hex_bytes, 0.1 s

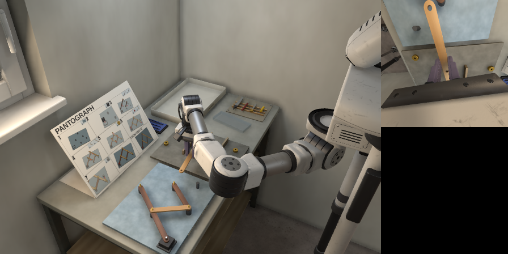R 7 824 965, 0 100 -1, -93 0 36, 17. Camera 928, 0 59 81, 100 -1 0

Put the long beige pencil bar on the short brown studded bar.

8CD81C8007FF7FD98FEB2
